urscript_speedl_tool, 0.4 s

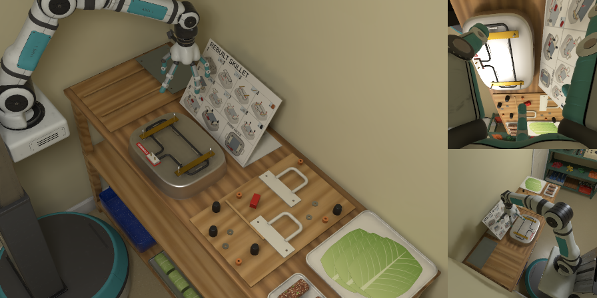R -91 1272 1447, -4 100 -3, 94 3 -33, 145, tips 0 -80 147, 113 -37 129, 48 66 147, -47 64 147, -111 -36 131. Base. Camera 1556, 3 75 66, 100 -4 0

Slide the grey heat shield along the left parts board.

speedl(in_tool([0.180, -0.106, 0.013, 0.02, -0.01, -0.57]), a=5)
rq_move(0)
set_thumb([0.000, -0.011, 0.000])
set_index([0.000, 0.000, 0.000])
set_middle([0.007, 0.007, 0.000])
set_ring([-0.009, 0.010, 0.000])
set_little([0.000, 0.000, 0.000])
set_base([0.000, 0.000, 0.000])
